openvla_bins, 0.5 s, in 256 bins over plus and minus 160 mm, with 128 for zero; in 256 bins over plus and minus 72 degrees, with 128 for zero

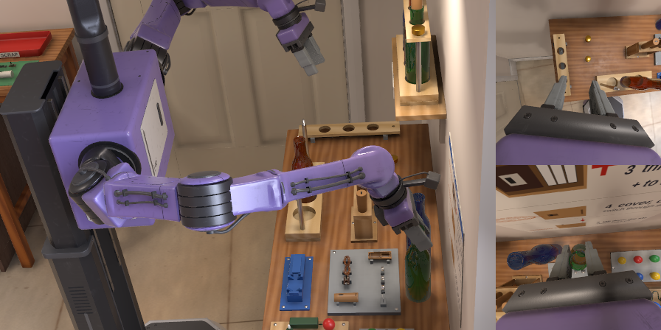R 344 143 1623, 56 67 49, -2 60 -80, 28. L 165 -249 2033, 51 77 38, -37 59 -72, 44. Base. Camera 1288, -13 -79 -60

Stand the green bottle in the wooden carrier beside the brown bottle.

125 108 113 128 128 128 48 128 128 128 128 128 128 120 128 128 128
